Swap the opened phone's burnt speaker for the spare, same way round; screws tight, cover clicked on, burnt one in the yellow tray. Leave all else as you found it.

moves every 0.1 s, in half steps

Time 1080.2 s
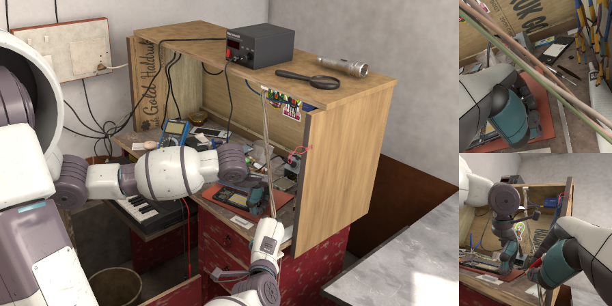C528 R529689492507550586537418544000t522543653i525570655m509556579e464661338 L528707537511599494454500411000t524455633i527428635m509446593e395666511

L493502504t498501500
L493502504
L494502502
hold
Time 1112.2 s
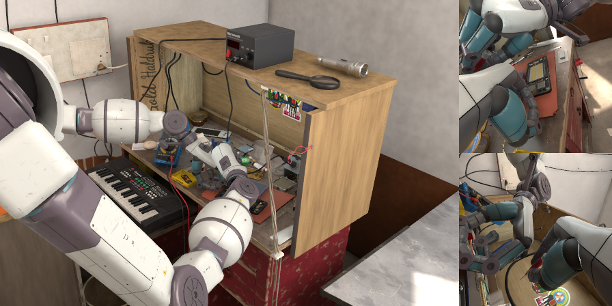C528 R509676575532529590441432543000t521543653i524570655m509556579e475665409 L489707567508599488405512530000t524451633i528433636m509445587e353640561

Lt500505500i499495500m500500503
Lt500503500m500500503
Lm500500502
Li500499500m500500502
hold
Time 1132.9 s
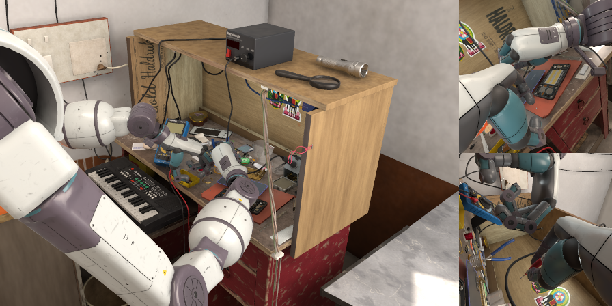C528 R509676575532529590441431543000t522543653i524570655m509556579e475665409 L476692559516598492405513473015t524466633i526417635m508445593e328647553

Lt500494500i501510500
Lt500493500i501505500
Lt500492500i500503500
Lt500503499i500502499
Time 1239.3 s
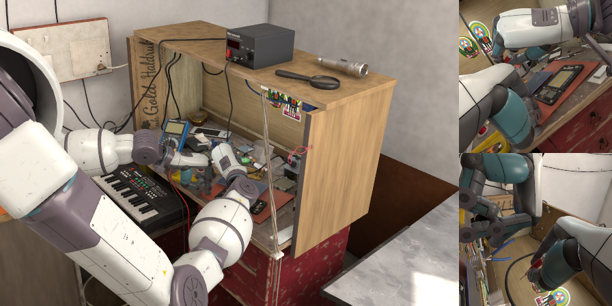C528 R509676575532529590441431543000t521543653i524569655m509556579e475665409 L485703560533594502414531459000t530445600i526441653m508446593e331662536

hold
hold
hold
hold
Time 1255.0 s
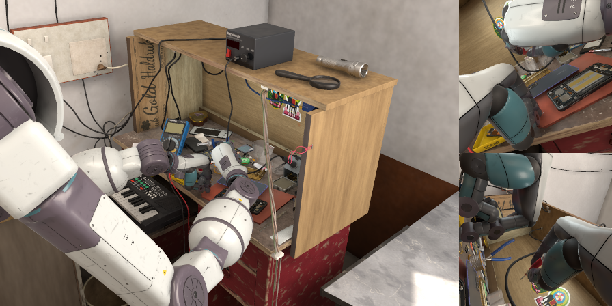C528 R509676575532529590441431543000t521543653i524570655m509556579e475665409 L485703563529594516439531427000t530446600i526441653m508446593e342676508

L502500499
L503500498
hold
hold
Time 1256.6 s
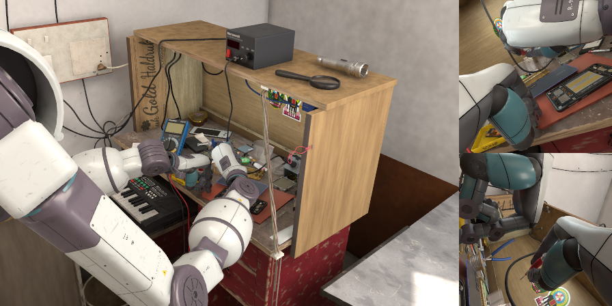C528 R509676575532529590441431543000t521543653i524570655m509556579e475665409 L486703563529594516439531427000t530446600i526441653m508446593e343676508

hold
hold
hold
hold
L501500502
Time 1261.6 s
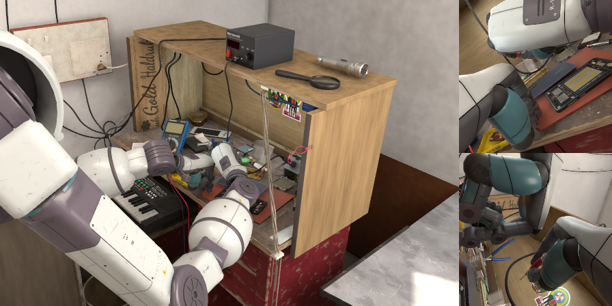C528 R509676575532529590441431543000t521543653i524570655m509556579e475665409 L486703563521595522437530428000t530446600i526441653m508446593e347676508

hold
hold
hold
hold
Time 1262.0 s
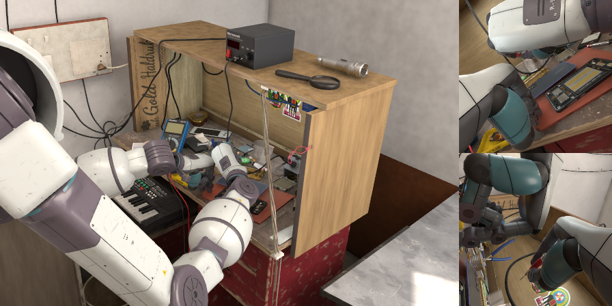C528 R509676575532529590441431543000t521543653i524570655m509556579e475665409 L486703563521595522437530428000t530446600i526441653m508446593e347676508

hold
L502500499502500503500
L503500498503500508500
L503498498503500512500
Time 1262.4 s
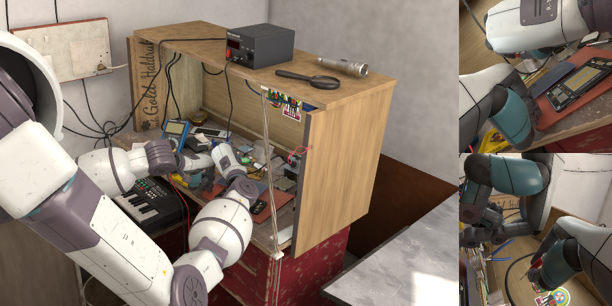C528 R509676575532529590441432543000t521543653i524570655m509556579e475665409 L487702563519595523436530429000t530446600i526441653m508446593e348676508

L503498498503500512500
L504498499503500512500
L504500499502500511500
L503500501502500506500
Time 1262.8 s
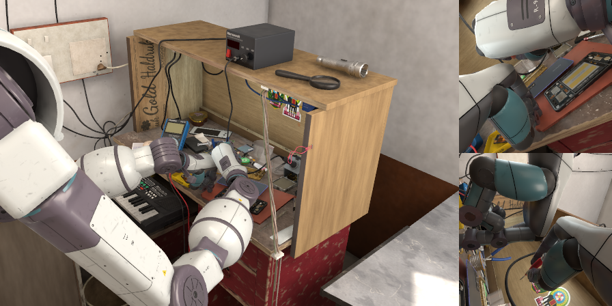C528 R509676575532529590441432543000t521543653i524570655m509556579e475665409 L487702562511596525434526429000t530446600i526441653m508446593e352676509

L500500500
Li499498501
hold
Li500499500
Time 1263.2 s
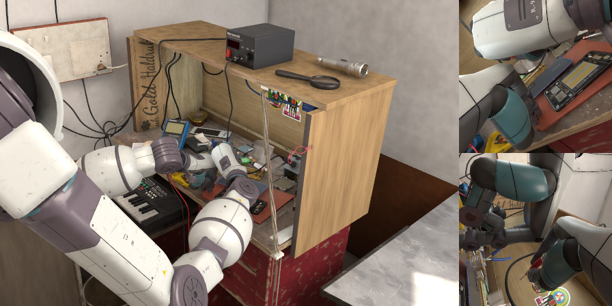C528 R509676575532529590441431543000t521543653i524570655m509556579e475665409 L487702562510596526434525430000t530446600i526440654m508446593e352676510

hold
hold
L502500499502500503500
L503500498505500508500
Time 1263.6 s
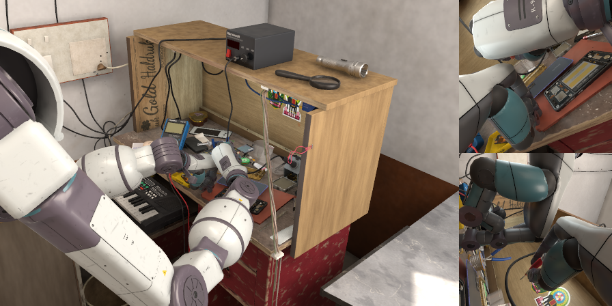C528 R509676575532529590441431543000t521543653i524570655m509556579e475665409 L487702562510596526434525430000t530446600i526441653m508446593e353676510

L505498497507500510500
L505500497505500511500
L503500498505500511500
L503500498505500508500
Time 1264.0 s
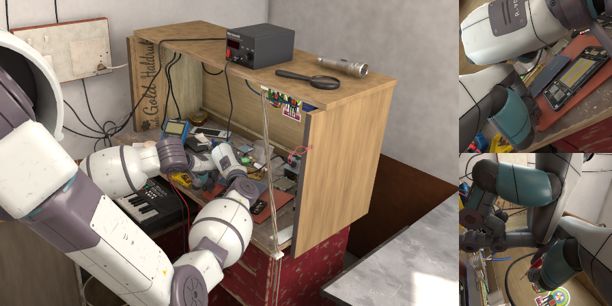C528 R509676575532529590441431543000t521543653i524570655m509556579e475665409 L488702562502595530432523431000t530446600i526441653m508446593e356675510

Rt502509498 L502500499503500505500
hold
hold
hold
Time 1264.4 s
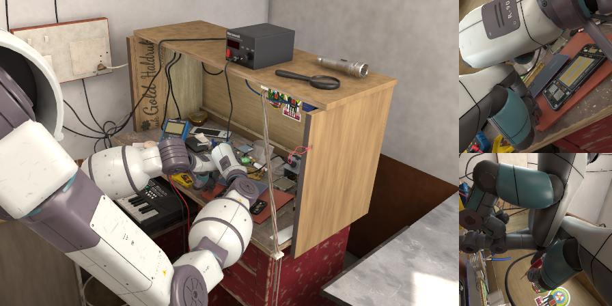C528 R509676575532529590441431543000t522543653i524570655m509556579e475665409 L488702562500595531431523431000t530446600i526441653m508446593e357675510

hold
Li499498501
L500498500
L500496500i500499500
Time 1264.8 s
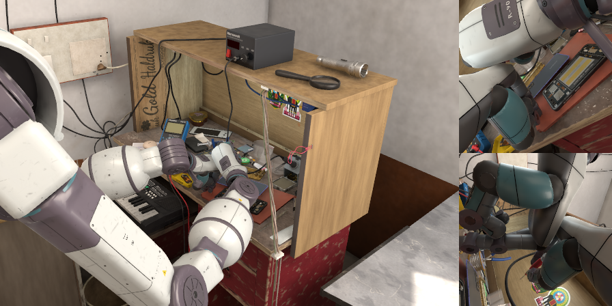C528 R509676575532529590441431543000t522543653i524570655m509556579e475665409 L488702562500595531431523431000t530446600i526440654m508446593e357675510

L498492501
L494490502
L494490502
hold
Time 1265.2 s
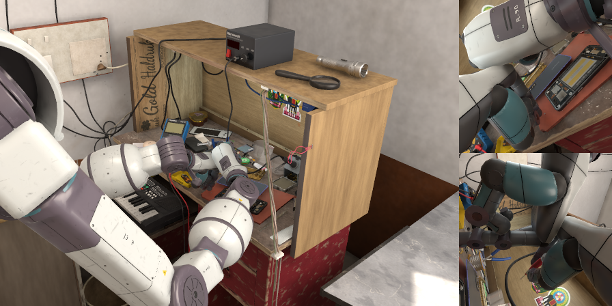C528 R509676575532529590441431543000t522543653i524570655m509556579e475665409 L487700562500595531431523431000t530446600i526441653m508446593e357675511

hold
hold
hold
hold
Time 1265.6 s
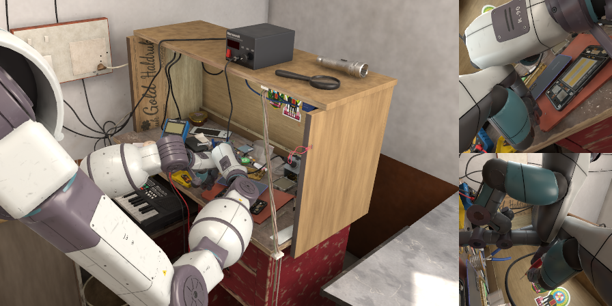C528 R509676575532529590441431543000t522543653i524570655m509556579e475665409 L487700562500595531431523431000t530446600i526441653m508446593e357675511

hold
hold
hold
hold
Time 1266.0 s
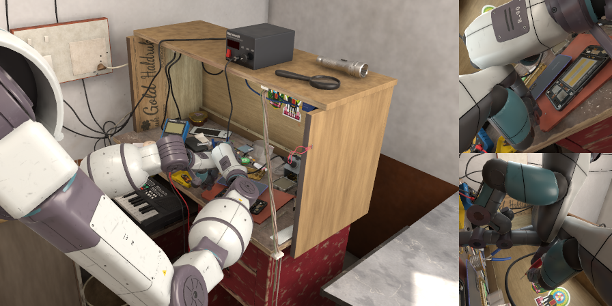C528 R509676575532529590441431543000t522543653i524570655m509556579e475665409 L487700562500595531431523431000t530446600i526441653m508446593e357675511

hold
hold
hold
hold
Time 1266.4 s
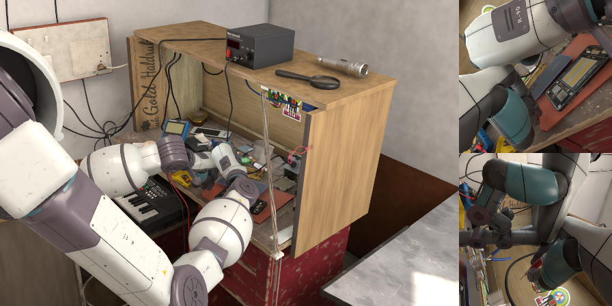C528 R509676575532529590441431543000t522543653i524570655m509556579e475665409 L487700562500595531431523431000t530446600i526441653m508446593e357675511

L483488504486520497500e461486542
L470476505475542495500
L464472507468554492500
L470480498466556488500
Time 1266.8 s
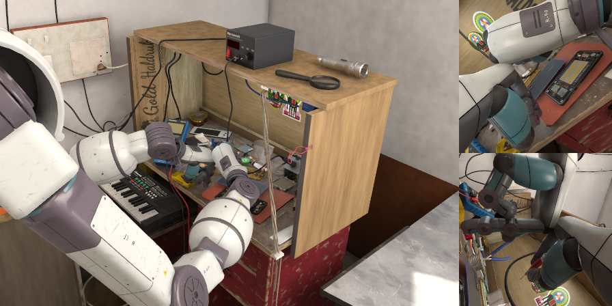C528 R509676575532529590441431543000t522543653i524570655m509556579e475665409 L483697562508598518417516446000t530446600i526441653m508446593e346670523

L475484495465556490500
L478486495467550490500
L486488500476532492500
hold
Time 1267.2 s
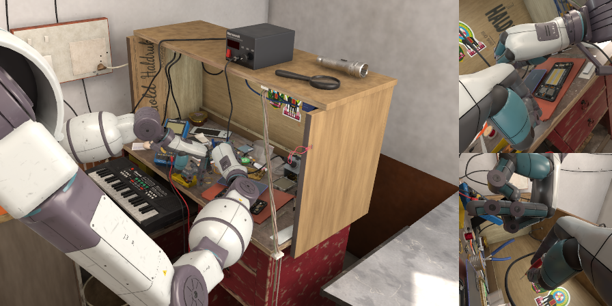C528 R509676575532529590441432543000t522543653i524570655m509556579e475665409 L479694560516599495405514472000t530446600i526441653m508446593e334660538

hold
hold
L500500500t500499500i500498501
Lt499499509i498488503
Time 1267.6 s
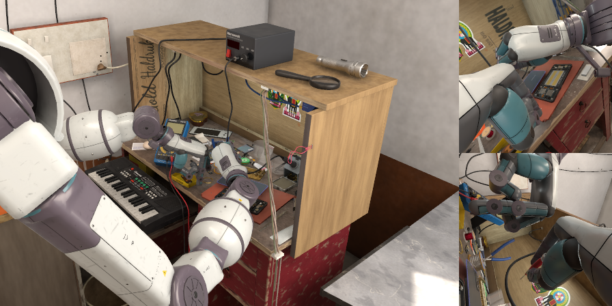C528 R509676575532529590441431543000t522543653i524570655m509556579e475665409 L479694560516598492405514473000t530446600i526441654m508446593e334660539

Lt497508534i496466506
Lt494537551i496448503
Lt493564539i497449498
Lt495557517i499462494
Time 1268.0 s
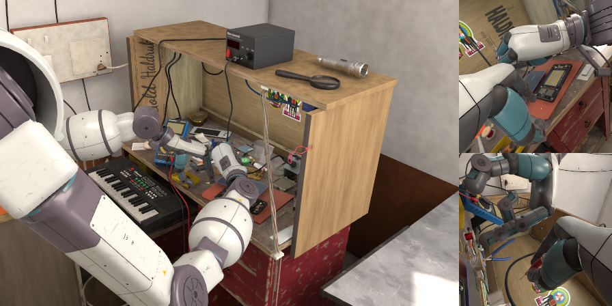C528 R509676575532529590441432543000t522543653i524570655m509556579e475665409 L479694560516598492405514473042t524480652i522390658m508446593e334660539

Lt498531501
Lt499511498
hold
Lt500497501i500501501
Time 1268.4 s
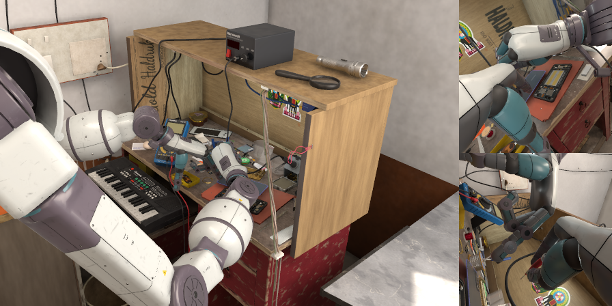C528 R509676575532529590441432543000t522543653i524570655m509556579e475665409 L479694560516598492405514473084t521513652i521371653m508446593e334660539

Lt500493501i500504501
Lt500490501i500508502
Lt500489500i500509501
Lt500490500i500507500
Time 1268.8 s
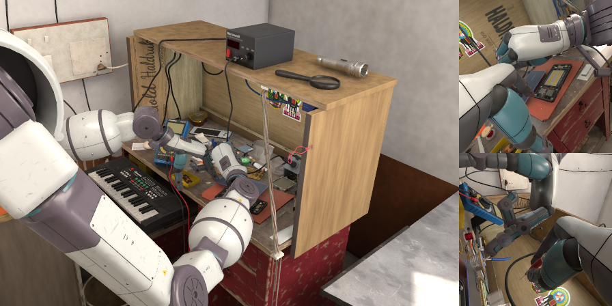C528 R509676575532529590441431543000t522543653i524570655m509556579e475665409 L479694560517598492405514473064t522500653i522385657m508446593e334660539

Lt500490500i500504498
Lt500490500
Lt500490496i499504498
Lt501490490i500507500
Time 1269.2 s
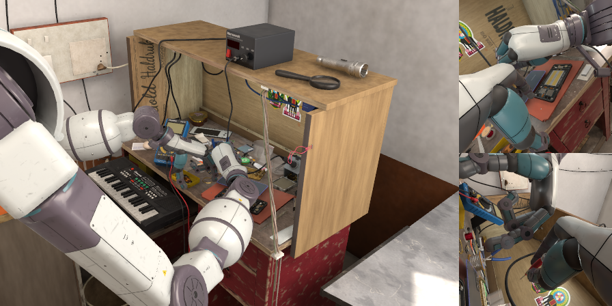C528 R509676575532529590441431543000t522543653i524570655m509556579e475665409 L479694560516598492405514473051t522489653i522389654m508446593e334660539

Lt502490485i500509496
Lt502493486i501510490
Lt501494490i502509486
Lt501493494i503509485
